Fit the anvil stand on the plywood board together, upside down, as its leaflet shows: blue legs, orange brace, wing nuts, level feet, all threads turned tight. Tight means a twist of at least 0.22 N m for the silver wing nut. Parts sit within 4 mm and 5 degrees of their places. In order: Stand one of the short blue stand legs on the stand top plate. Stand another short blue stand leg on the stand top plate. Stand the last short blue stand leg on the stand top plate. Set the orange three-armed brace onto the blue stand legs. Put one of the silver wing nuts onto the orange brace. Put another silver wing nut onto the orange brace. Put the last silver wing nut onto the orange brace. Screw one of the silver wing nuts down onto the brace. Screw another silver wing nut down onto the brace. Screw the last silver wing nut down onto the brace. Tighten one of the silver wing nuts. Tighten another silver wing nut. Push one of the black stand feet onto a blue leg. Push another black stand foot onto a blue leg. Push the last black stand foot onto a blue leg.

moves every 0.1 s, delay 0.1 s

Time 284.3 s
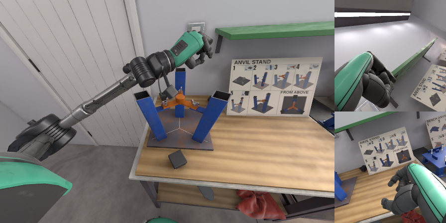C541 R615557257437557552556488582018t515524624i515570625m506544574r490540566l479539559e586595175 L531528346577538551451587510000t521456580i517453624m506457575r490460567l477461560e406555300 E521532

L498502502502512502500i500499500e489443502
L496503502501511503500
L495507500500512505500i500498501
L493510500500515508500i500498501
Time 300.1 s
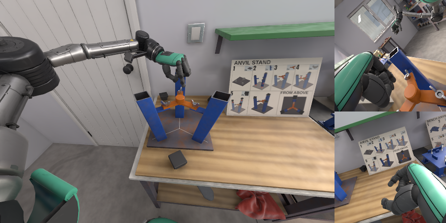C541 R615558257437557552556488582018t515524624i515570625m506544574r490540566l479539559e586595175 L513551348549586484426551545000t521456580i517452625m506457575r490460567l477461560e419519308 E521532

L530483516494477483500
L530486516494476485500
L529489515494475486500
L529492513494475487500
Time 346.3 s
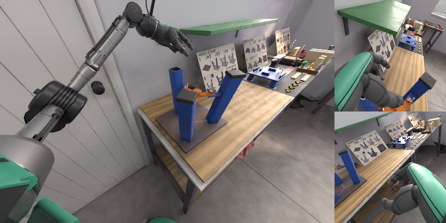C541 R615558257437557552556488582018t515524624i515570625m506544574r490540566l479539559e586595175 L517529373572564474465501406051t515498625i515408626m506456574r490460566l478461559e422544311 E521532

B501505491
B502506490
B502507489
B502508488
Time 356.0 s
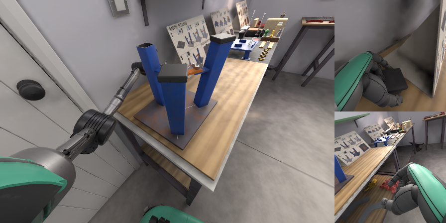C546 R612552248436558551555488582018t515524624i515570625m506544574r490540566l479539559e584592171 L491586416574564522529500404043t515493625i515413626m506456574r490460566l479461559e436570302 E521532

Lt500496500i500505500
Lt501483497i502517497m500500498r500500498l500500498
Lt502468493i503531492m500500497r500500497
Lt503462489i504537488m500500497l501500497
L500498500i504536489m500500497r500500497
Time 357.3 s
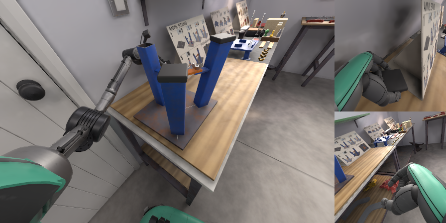C546 R612553248436558551555488582018t515524624i515570625m506544574r490540566l479539559e584592171 L487567412576562520523503403033t515486624i514421625m507456565r490459558l479460552e431567303 E521532

L477454478506511498500t502479496i503521496m500499498r500499499l500499499
L477454477506510497500t502473494i503526494r500499499
L478455475506510497500t502470493i503529493r499498499l500499499
L479455473506510497500t503469493i503530492
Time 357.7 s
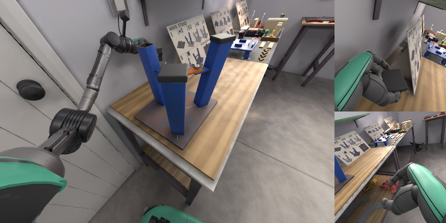C546 R612553248436558551555488582018t515524624i515570625m506544574r490540566l479539559e584592171 L476545401580558513507512401033t515486624i515421625m506455562r490458556l478459551e420565300 E521532

L481455472506509497500i504530493e480492494
L483456470506508497500t503471493i504529493
L484457468505508497500t502472494i503527494
L486458467503508497500t502473494i502526494
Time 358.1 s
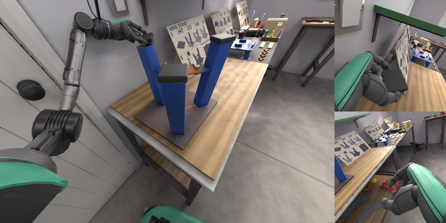C546 R612553248436558551555488582018t515524624i515570625m506544574r490540566l479539559e584592171 L469526388584554508496521402033t515486624i515421625m507455562r489457556l478458551e412562298 E521532

L488458466502508497500t502474495
L490458464501507496500t503475495i503525495
L493459462499506496500i503524495
L496460462497505496500t502476496
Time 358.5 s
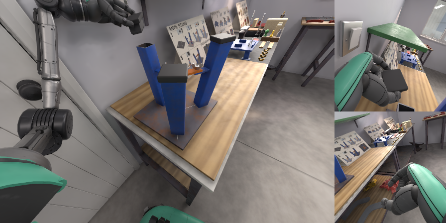C546 R612553248436558551555488582018t515524624i515570625m506544574r490540566l479539559e584592171 L466511374586550502489523403033t515486624i515421625m507455562r489457556l478458551e408559297 E521532

L500461461493504496500
L504463462489501497500i502523495
L509467464485497498500
L513472469482493498500t502474495i503524495
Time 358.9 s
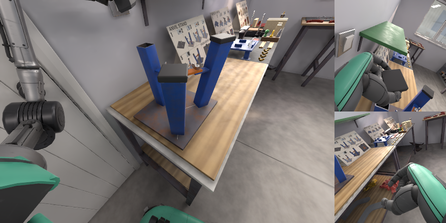C546 R612553248436558551555488582018t515524624i515570625m506544574r490540566l479539559e584592171 L467494357589545494487511401033t515486625i515421625m507455562r489457556l478458551e406552298 E521532

L517481478480488499500
L518490487480484500500
L516499495483480502500t502472494i502526494
L514507502486477504500i502527494
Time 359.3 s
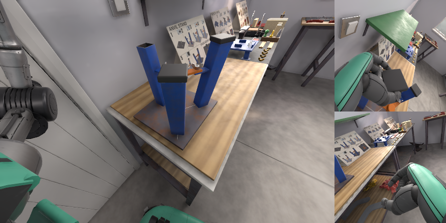C546 R612553248436558551555488582018t515524624i515570625m506544574r490540566l479539559e584592171 L474488349590543500508483402033t515486624i516421625m507455562r489457556l478458551e406542300 E521532

L511515508490475505500
L507521512494475507500
L502526513498475509500t503473494i504526494
L498529514502475511500
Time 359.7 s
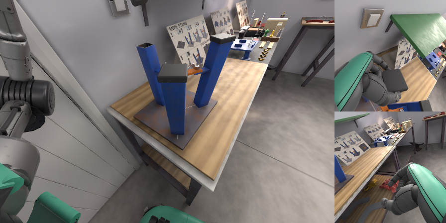C546 R612553248436558551556488582018t515524624i515570625m506544574r490540566l479539559e584592171 L477495354581552526544473414033t515486624i514421625m507455562r489457556l478458551e409537302 E521532

L494533513505477514500t502474495i503525495
L492534511506480515500
L493532507506485513500
L495526504505490510500
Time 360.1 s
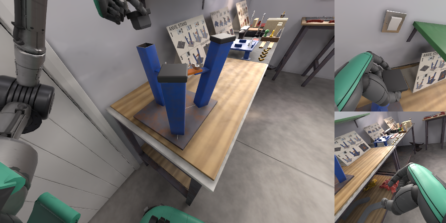C546 R612553248436558551555488582018t515524624i515570625m506544574r490540566l479539559e584592171 L474510361557562553573491432033t515486624i515421625m507455562r489457556l478458551e408538301 E521532

L497518502503494506500
L498510501502497503500
L500505500
hold
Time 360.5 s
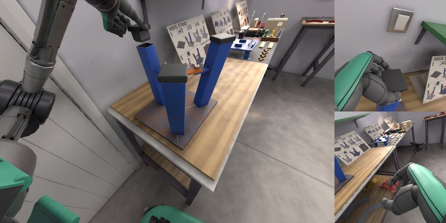C546 R612553248436558551555488582018t515524624i515570625m506544574r490540566l479539559e584592171 L472517362547564560579500438033t515486624i515421625m507455562r489457556l478458551e406541300 E521532

L500499499
hold
Lt502475495i503524495
hold
L501501500
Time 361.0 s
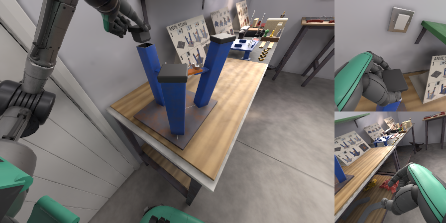C546 R612553248436558551555488582018t515524624i515570625m506544574r490540566l479539559e584592171 L472517362547564560579500438033t515486624i515421625m507455562r489457556l478458551e406541300 E521532

L503503500i502525495
L503506500500499499500e499500499
L503507499
L502509499
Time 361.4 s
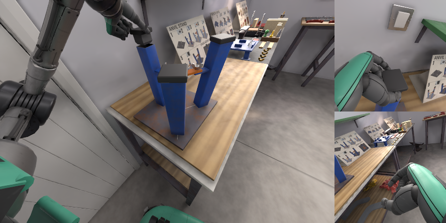C546 R612553248436558551555488582018t515524624i515570625m506544574r490540566l479539559e584592171 L473520362547564561579499439033t515486624i514421625m507455562r489457556l478458551e406541300 E521532

L501511499
L501513498
L502515498
L502515499
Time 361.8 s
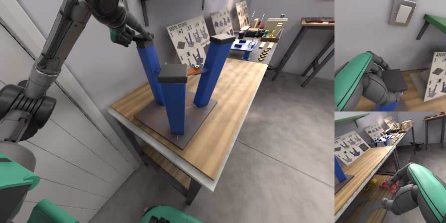C546 R612553248436558551556488582018t515524624i515570625m506544574r490540566l479539559e584592171 L474525361548564561579499439033t516486624i514421625m507455562r489457556l478458551e405543299 E521532

L501510499t501476495i504524495
L501506499
hold
L500501500t501474495i502526495
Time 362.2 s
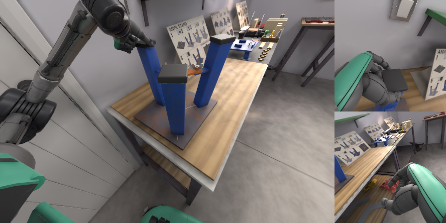C546 R612553248436558551555488582018t515524624i515570625m506544574r490540566l479539559e584592171 L475529361548563561579499439033t516486624i516421625m507455562r489457556l478458551e404545298 E521532

L500501500500500500500t501472494i502528494
Lt501474495i502525495
Lt500488499i501512499
Lt500501500i501500500
Lt500501500i500499500
Lt500501500i500498500
Lt500502500i500498500
Lt500504500i500497500
Lt499505500i499496500m500501505r500502504l500501504
Lt499503500i499498500m500502508r500501504l500501503
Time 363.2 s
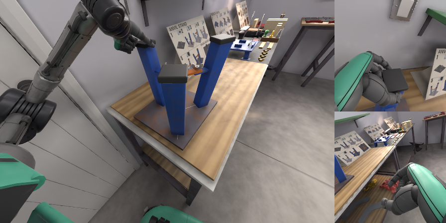C546 R612553248436558551556488582018t515524624i515570625m506544574r490540566l479539559e584592171 L475529361548563561579499439039t516489625i516417626m507455562r489457556l478458551e403545298 E521532

Li499499500m500501511r500502507l501502506
Lt500502500i500498500m500500509r500500504l501501502
L499498500t500502500i500497500m499500507r500500503l501502503
L498494498m499499506r500500502l501501503
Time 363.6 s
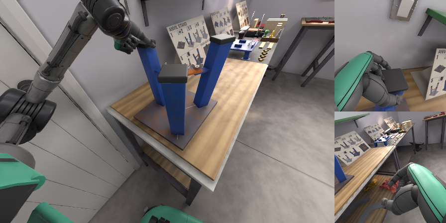C546 R612553248436558551556488582018t515524624i515570625m506544574r490540566l479539559e584592171 L475529361548563561579499439042t515493625i515415626m507456573r490459562l478460556e403545298 E521532

L496489496t500502500i500497500r500500502
L494484494t500502500m500500499r500500502
L487482491502501499500t500504500i500496500m500501496l500499501
L479483488502502497500t500503500i500498500r500501501e477491484
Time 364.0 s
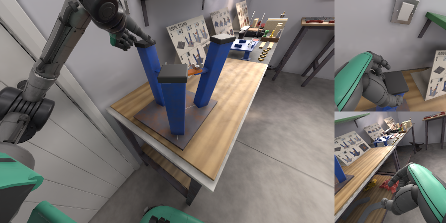C546 R612553248436558551555488582018t515524624i515570625m506544574r490540566l479539559e584592171 L473524359548563561579499439047t515496625i515411626m506456578r490459565l479461559e402543297 E521532

L470485484502503495500t500505500i500496500
L463487481502503495500
L462488475501503497500
L466487469498502500500
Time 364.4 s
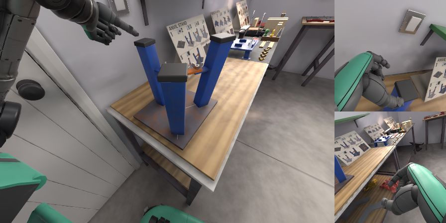C546 R612552248436558551555488582018t515524624i515570625m506544574r490540566l479539559e584592170 L461518352553558561577497436054t515500625i515407626m506457575r490460566l479461559e390539285 E521532

L474487468497499503500
L482488470497497505500
L490491476498497505500
L495495483499497503500
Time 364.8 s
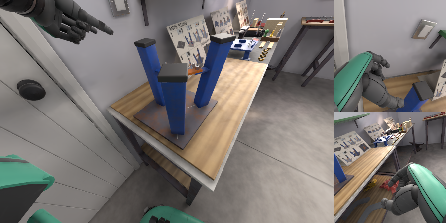C546 R612552248436558551555488582018t515524624i515570625m506544574r490540566l479539559e584592171 L450513339551561560578497437055t515501625i515406626m506457575r490460566l479461559e379530268 E521532

L499498490500498502500
hold
hold
L500500500
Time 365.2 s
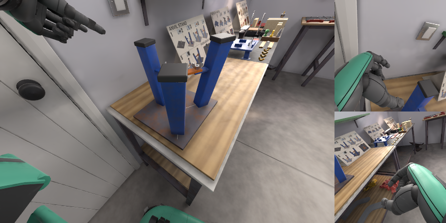C546 R612552248436558551555488582018t515524624i515570625m506544574r490540566l479539559e584592171 L449512334547563562579500439055t515501625i515406626m506457575r490460566l479461559e379530269 E521532

hold
hold
hold
hold
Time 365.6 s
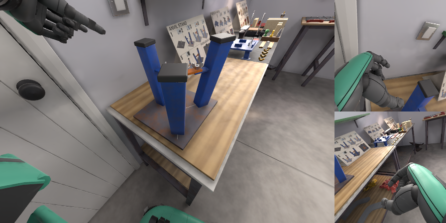C546 R612552248436558551555488582018t515524624i515570625m506544574r490540566l479539559e584592171 L449512334547563561579500439055t515501625i515406626m506457575r490460566l479461559e379530269 E521532

hold
hold
hold
hold
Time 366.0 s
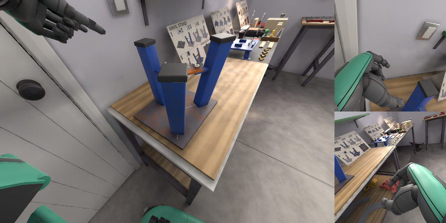C546 R612552248436558551555488582018t515524624i515570625m506544574r490540566l479539559e584592171 L449512334547563561579500439055t515501625i515406626m506457575r490460566l479461559e379530269 E521532

done
